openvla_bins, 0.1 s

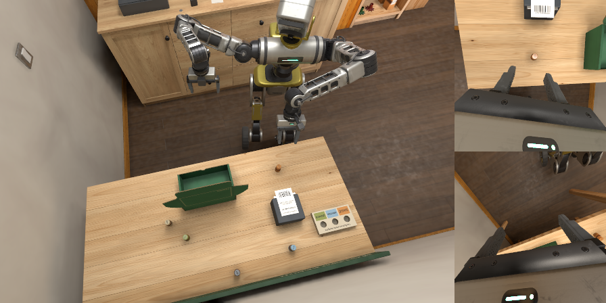R -103 -284 1099, 4 43 90, 100 0 -4, 110. L 263 -47 1042, 4 75 66, -100 0 6, 59. Base. Camera 1132, -4 -43 -90

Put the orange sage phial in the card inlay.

128 128 128 128 128 128 255 125 146 140 115 126 128 117 128 128 128
